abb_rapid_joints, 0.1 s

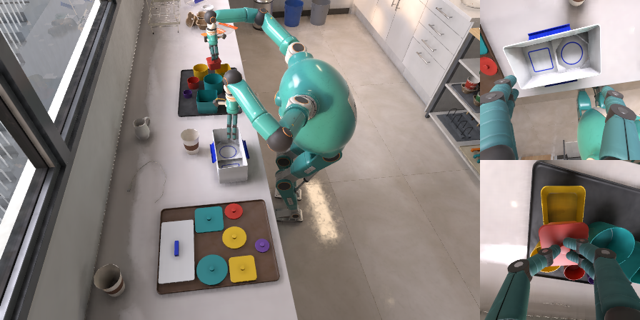R joints 121 80 -81 83 105 -96 -86, 562 -346 983, 0 1 -100, -43 90 1, 5, tips 0 -8 144, 12 13 146, -12 17 146. L joints 127 104 -66 121 -58 108 -38, 362 325 1064, 0 0 -100, 0 -100 0, 126, tips 0 75 145, 12 -74 147, -12 -74 147. Torso joints 384. Base. Camera 227 1373 2025, 7 -66 -75, -99 -10 0
T_ROB_R: MoveAbsJ [121.0,80.5,-81.4,82.6,105.2,-96.1,-85.9], vmax, fine, tool0;
T_ROB_R: g_MoveTo 5.2;
T_ROB_R: Set_thumb [0.0,-7.5,144.2];
T_ROB_R: Set_index [11.5,12.8,145.5];
T_ROB_R: Set_middle [-11.5,16.9,145.7];
T_ROB_L: MoveAbsJ [126.6,104.1,-65.8,121.0,-58.3,107.6,-38.2], vmax, fine, tool0;
T_ROB_L: g_MoveTo 126.1;
T_ROB_L: Set_thumb [0.0,75.1,145.4];
T_ROB_L: Set_index [11.5,-74.1,146.5];
T_ROB_L: Set_middle [-11.5,-74.1,146.5];
Set_torso [383.9];
Set_base [0.0,0.0,0.0];

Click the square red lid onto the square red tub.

T_ROB_R: MoveAbsJ [119.7,85.9,-80.7,89.9,105.7,-95.2,-82.8], vmax, fine, tool0;
T_ROB_R: g_MoveTo 0.0;
T_ROB_R: Set_thumb [0.0,8.1,136.3];
T_ROB_R: Set_index [11.5,1.0,140.9];
T_ROB_R: Set_middle [-11.5,4.5,141.4];
Set_base [0.1,0.1,0.0];
